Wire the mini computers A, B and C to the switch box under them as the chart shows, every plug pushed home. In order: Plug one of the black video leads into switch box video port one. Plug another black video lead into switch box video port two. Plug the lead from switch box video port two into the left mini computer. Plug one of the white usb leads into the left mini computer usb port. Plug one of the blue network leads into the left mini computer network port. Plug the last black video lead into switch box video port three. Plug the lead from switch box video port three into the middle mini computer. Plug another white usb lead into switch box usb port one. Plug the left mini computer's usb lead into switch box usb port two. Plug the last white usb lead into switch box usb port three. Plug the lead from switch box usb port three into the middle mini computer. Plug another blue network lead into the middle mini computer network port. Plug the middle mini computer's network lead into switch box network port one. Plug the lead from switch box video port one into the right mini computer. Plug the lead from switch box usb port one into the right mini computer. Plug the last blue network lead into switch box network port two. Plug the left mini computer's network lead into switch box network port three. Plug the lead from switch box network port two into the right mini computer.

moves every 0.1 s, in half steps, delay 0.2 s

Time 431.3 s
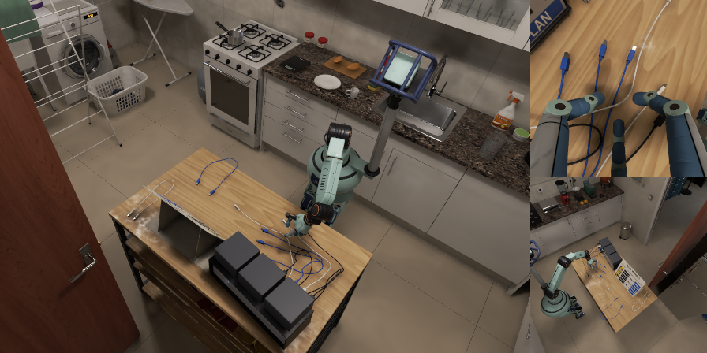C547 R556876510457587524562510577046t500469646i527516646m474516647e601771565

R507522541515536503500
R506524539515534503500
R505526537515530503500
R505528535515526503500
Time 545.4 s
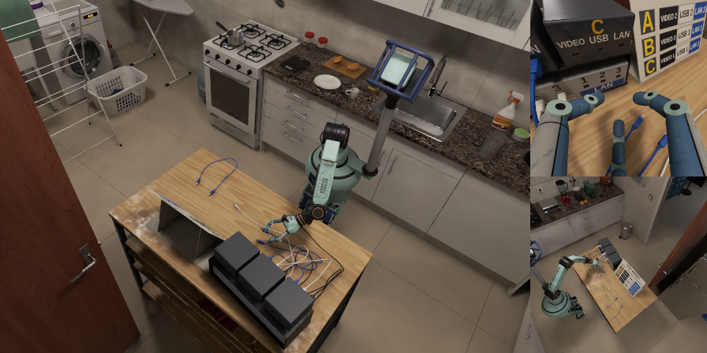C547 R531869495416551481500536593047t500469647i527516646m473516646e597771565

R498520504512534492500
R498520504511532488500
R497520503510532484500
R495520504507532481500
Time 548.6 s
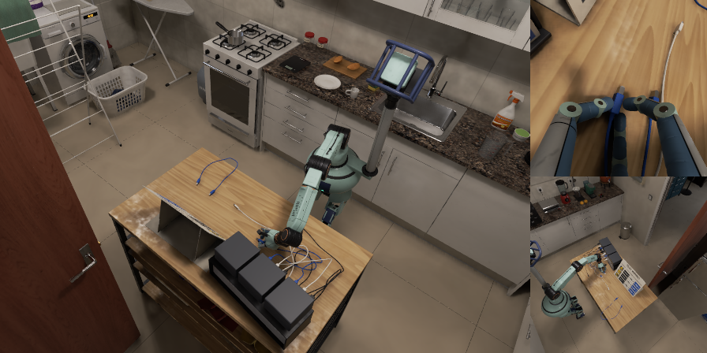C547 R525896508456577545568495574014t500484645i512507643m489509643e583809551

R499510498m518486486
R499514498m511485489
Rt500516491i484491490m510488491
R500514500t500513493i489494494m506490494
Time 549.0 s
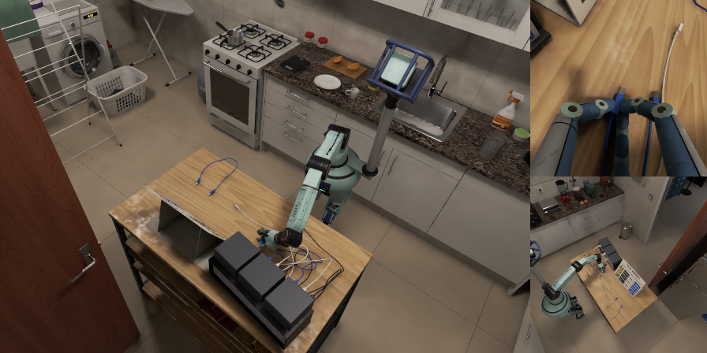C547 R524896508455577546568496574008t500485644i509505641m496509641e583809551

Rt500509496i494497497m501493498
Rt500505498i498500500m496496501
R500514500t500501500i503502503m491499503
hold
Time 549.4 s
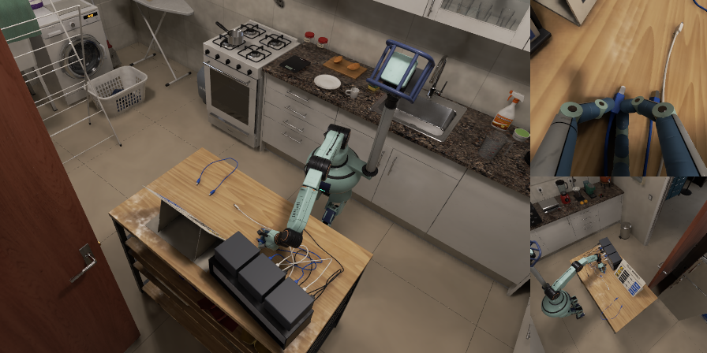C547 R525897508455577546568496574009t500484645i510505641m496509641e583810551

Rm493498502
hold
R498508501
R498500501
R498486501t500504499i497499500m496497502
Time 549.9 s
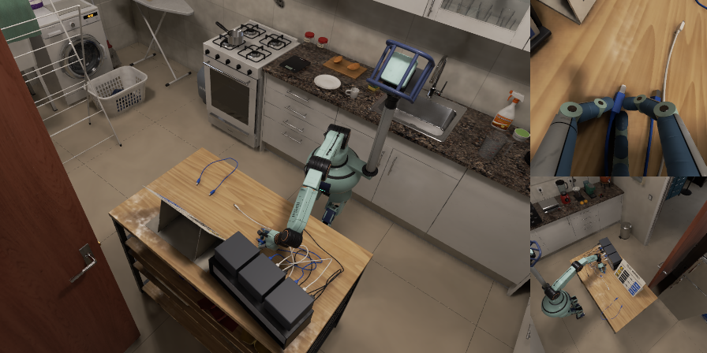C547 R525897508456577545568495574014t500483646i514507644m493510642e583810551

R498466501t500505498i496498499m498496501
R500458500t500505498i495497498m504496498
R500474500t500506498i495497498m508495496
Rt500506498i495497498m509495496
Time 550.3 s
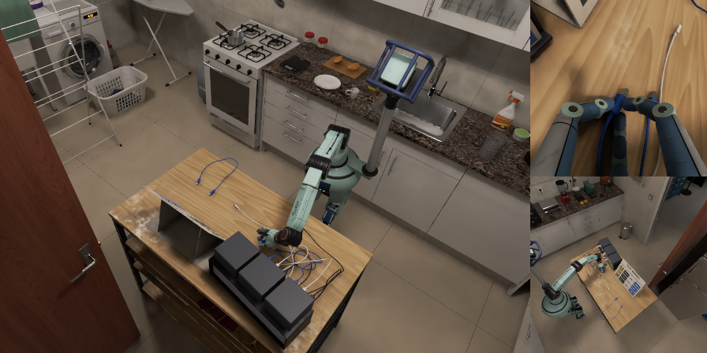C547 R524894508456577545568495574013t500485645i512507644m488509644e583807551

Rt500508497i495497498m509494495
Rt500509496i494497497m509493494
Rt500510496i494497497m509492494
Rt500511495i493497496m510491493
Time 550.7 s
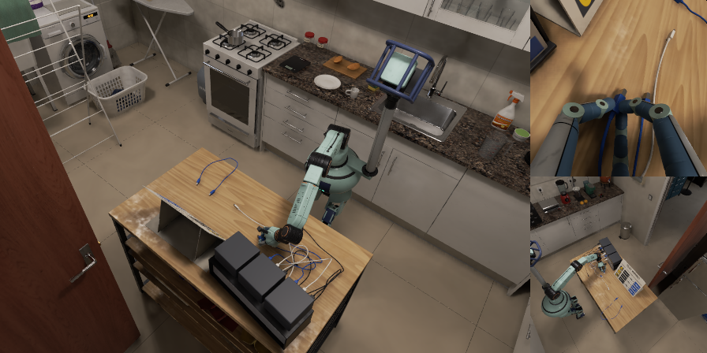C547 R524890508456577545567495574008t500486646i507504642m492509643e583805552

R500492500t500512495i493496496m511490493
R502470499497498500500t500512494i492496496m512489492
R505452496492492499500t500513493i492495495m513489491
R505448493486482499500t500514492i491495494m514488489
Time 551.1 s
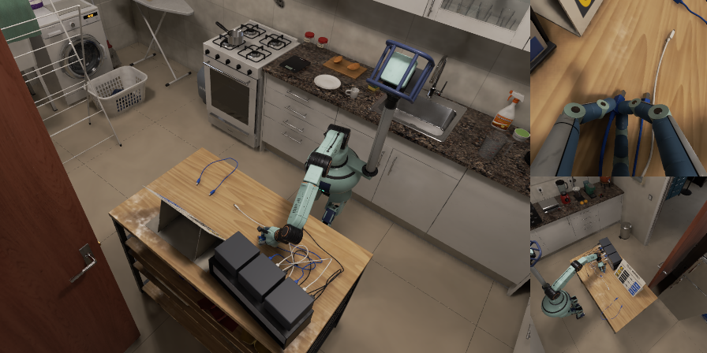C547 R524890508456577545568495574006t500487646i506504642m493510643e583804552

R506456492482474497500
R508468491478472495500t499515492i489494493m515487488
R506478492476472494500t499516491m515486487
R505484493476472494500i489494493m516485487
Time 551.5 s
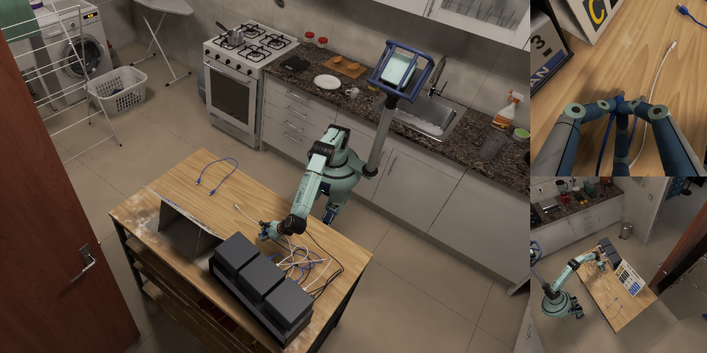C547 R525880506452582532558502582005t500487645i505504642m494510643e585789558

R505488490475472495500t499517490i488494492m517485486
R505492490475472495500t499518489i487493491m517484485
R505494493475472495500t499519488m518484484
R503494492472474495500t499520488i486492489m518483483
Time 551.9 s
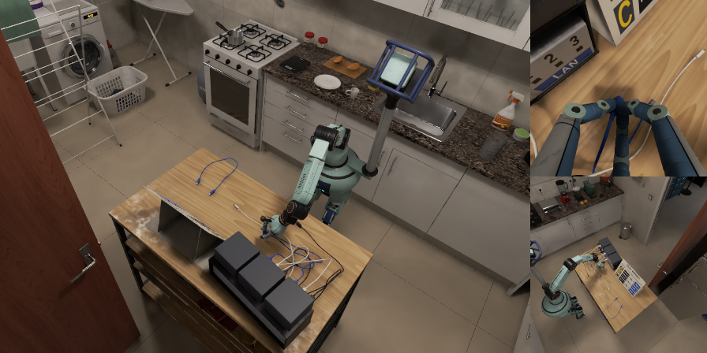C547 R526876503451587506540516590004t500487646i505504642m495510642e587775566

R503496492472474495500t499520488i485492489m519482482
R503500492471474494500
R502502490471476494500
R501502489470478496500t499521488m520481482
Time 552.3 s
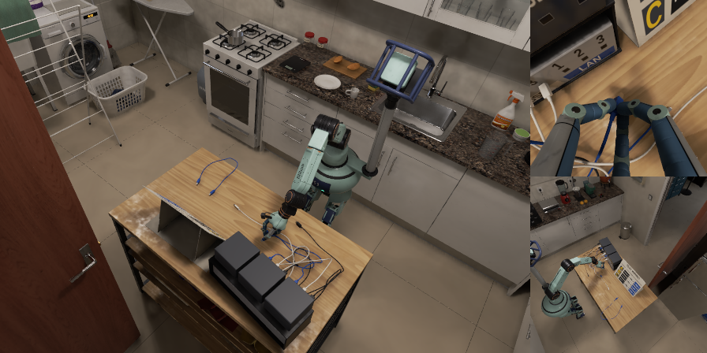C547 R527876501455587480522533592004t500488645i505504642m495510642e587767574

R502504490470478496500
R502506490469478495500
R501508489468478496500
R501510489466480497500
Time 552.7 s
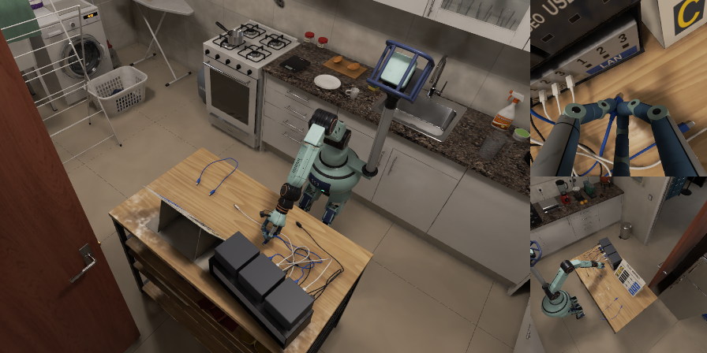C547 R528876498464581454508552585004t500488645i505504642m495510642e584764579

R501510489467482499500t499521487m519480481
R501512489467482499500
R498514486465484499500
R498516486465484499500
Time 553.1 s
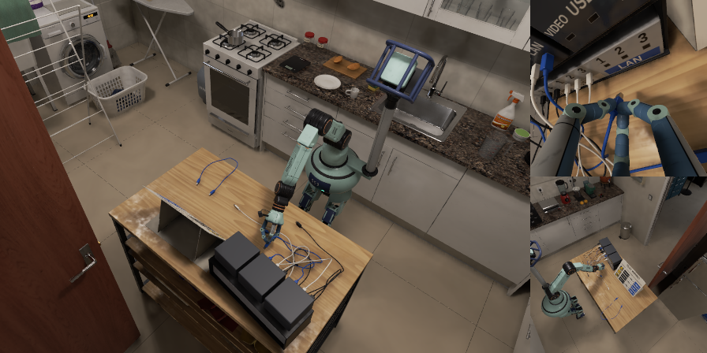C547 R529877494474568432498570571004t500488646i505504642m496510642e578766580

R498516486463484500500
R497516484463484500500
R497518484463486500500
R493520482464488502500t499521487i486493490m519479480
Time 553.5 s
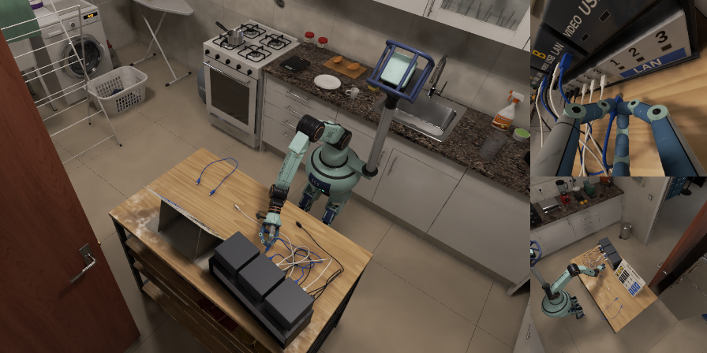C547 R529879491482551416492585553004t500487646i505504642m496510642e570775578

R493522480466488503500
R489522478467488505500
R486522478473492505500
R485522479481494506500t499521487i486493491
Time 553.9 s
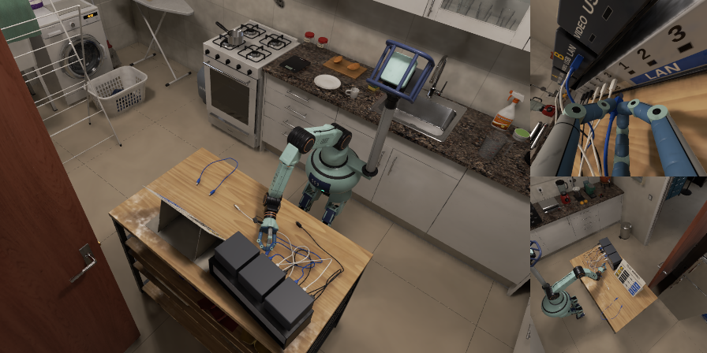C547 R528883486492524403487596525004t500487646i505504642m496510642e561790574

R486518480488498505500t499519488i489495493m517480482
R491510489493500504500t499516491i493498497m513481486
Rt499515492i495499498m512482487
R500500500t499515492
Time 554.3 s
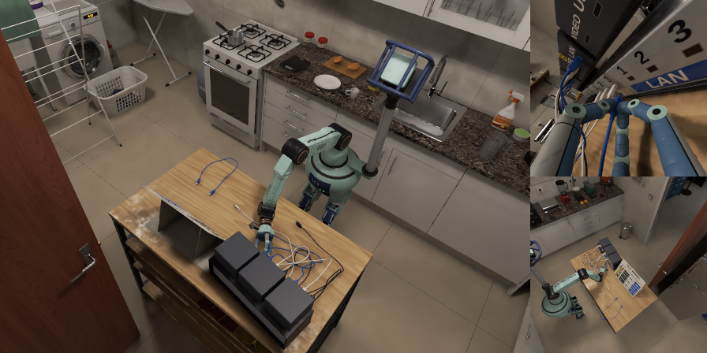C547 R525887481496509400482598509004t500487646i505503642m496510642e556804571

Rt499515491
R503498503502500499500t499516491
R510488512507500496500
R518480521516502494500
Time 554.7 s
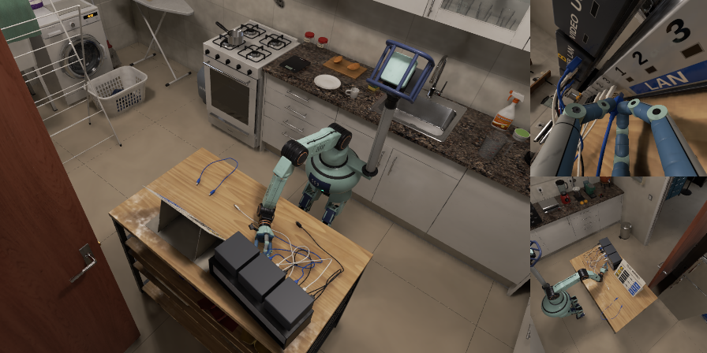C547 R524888481496507400481598508004t500487646i505504642m495510642e556806571

R517478523525502495500t499516490m513481485
R513482521532502494500t499516490
R507488518536504496500t499519489i492497495m515479483
R504490517537506500500t499521487i489495493m518478480
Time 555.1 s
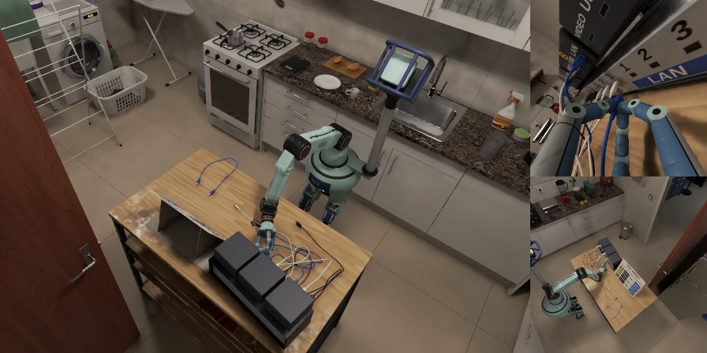C547 R527884484495518402485597519004t500487646i505504642m496510642e559795573

R505492515535506501500t499523486i487495492m519477478
R503492513534506503500t499523486
R502494511535508504500t499522486i488495492
R501494510535508507500t499522486
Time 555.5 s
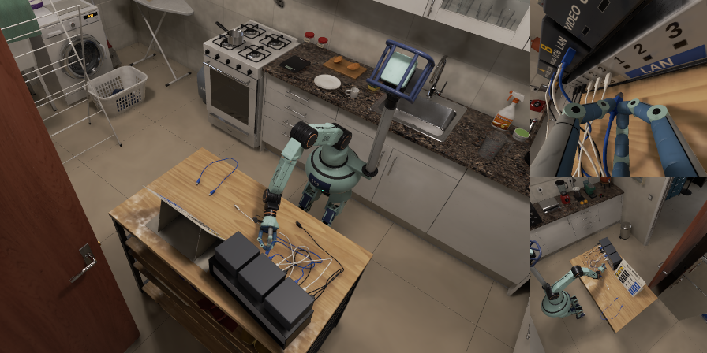C547 R529883489492543410487589544004t500487646i505503642m496509642e565781577

R501494510535510510500t499523486
R501496510535512510500t499523486i488495493
R501498510533512511500t499523486
R499500508532512512500t499523486
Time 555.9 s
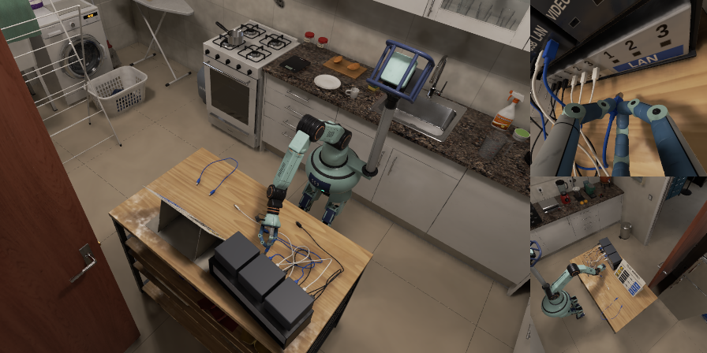C547 R529882492484563424486575565004t500487645i505503642m496509642e573772578

R499500508532514512500t499523486
R499500508532514512500t499523486
R501500507530514514500t499523485i489496493m519476477
R501502507529514515500t499523485
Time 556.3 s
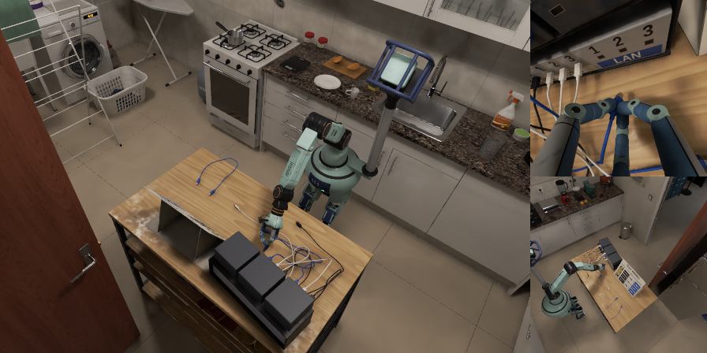C547 R528882495472577443488556582004t500487645i505503642m496509642e579769577

R500504506529516515500t499523485
R498506507529516515500t499523486
R498508507528518518500t499523486i489496494
R500508506527518519500t499523486
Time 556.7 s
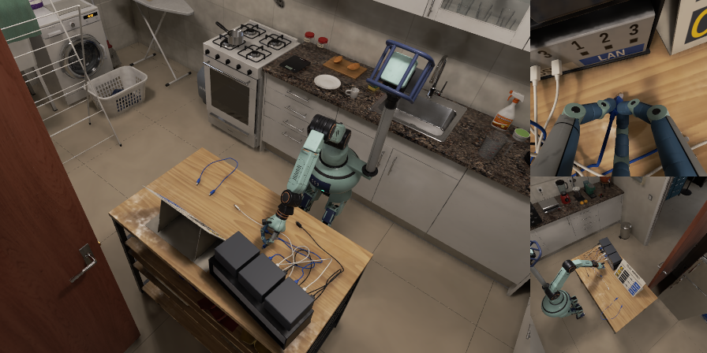C547 R527883497458584465492536593004t500487645i505503642m496509642e584769573

R500508506524518519500t499523486
R498510507524518519500t499523486i490496494
R497510505524518522500t499523485
R498512504522518523500t499523485m519475476
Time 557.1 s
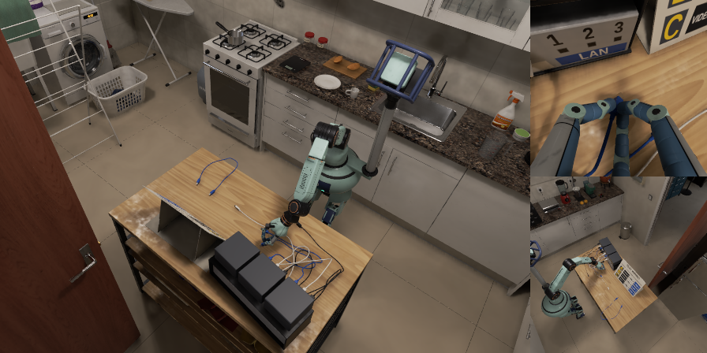C547 R527884500444582488501516599004t500487645i505504642m496509642e587774567

R498514504521518524500t499523485
R498516507518518524500t499523485i490497494
R498520507515516524500t499523485m519475477
R498522504514512520500t499523485
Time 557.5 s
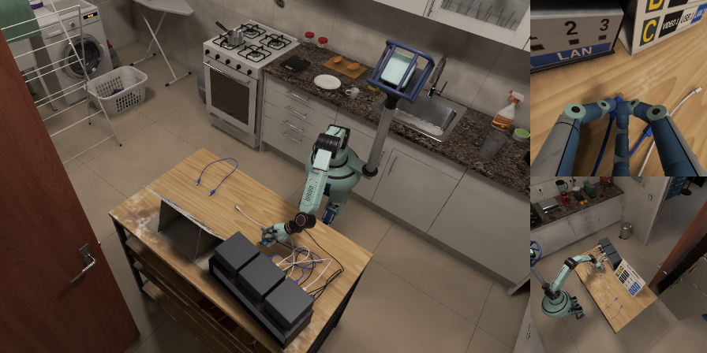C547 R526886501431572509513500599004t500487645i505503642m496509642e590784558

R497526503512510514500t499523486i491497495
R497528503507506508500t499520488i495500498m515477481
R500526503t499517491i499502501m511479486
R501522502t499517490m513478484
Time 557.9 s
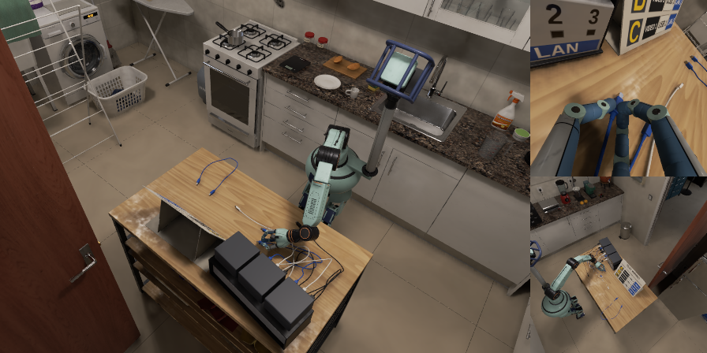C547 R525890503423560523523492597004t500487645i505503642m496509642e591796552

R500516500t499517490i499502500
R500512500t499517490i498501499m512479485
R500506500t499517490i497500499
Rt499518490i496499498
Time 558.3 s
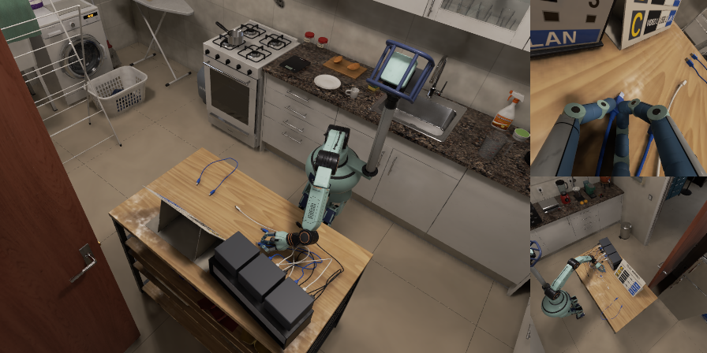C547 R525895503423559524524492597005t500487646i506505643m496509642e591800550

Rt499520488i492497496m515477482
R500502500500500500500t499523486i489495494m517476480
Rt499515492i493497496m514485487
Rt500504498i498499499m503496497
Rt500498500i501501500m499501500
Rt500496500i503502500m496501500
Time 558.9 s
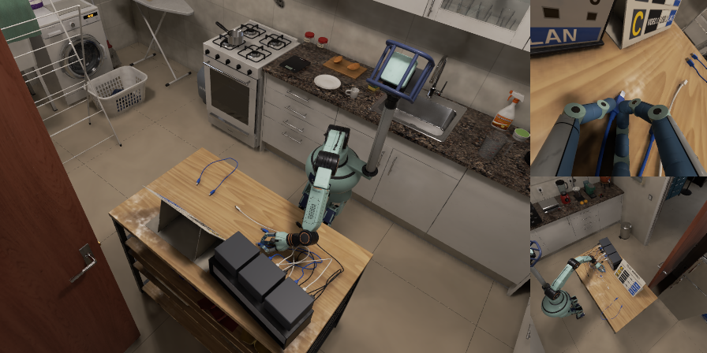C547 R525895503422558524524492597005t500487646i507505643m496509642e591800550

Rt500493500i508505501m493502501
Rt500484500i517510502m480507503
Rt500487501i516508503m477509505
R500502500m474509505
